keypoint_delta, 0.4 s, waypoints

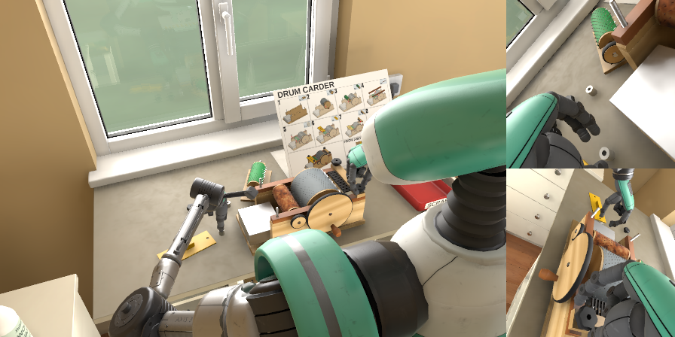R 253 668 809, 1 100 -1, -100 1 -5, 5, tips -3 33 124, 32 62 125, 7 44 70, -10 40 63, -21 40 57. L -128 759 785, -2 100 -1, 5 -1 -100, 30, tips 15 -25 124, 23 -69 125, 6 -69 125, -10 -40 66, -21 -39 60. Base. Camera 1655, -3 59 80, 100 5 0

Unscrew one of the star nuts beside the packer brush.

R500500500513500500488500499t520493500i482508500m500500499l500500500 L500500500500500504500500495t500500500i500500500m500500500r500500500l500500500
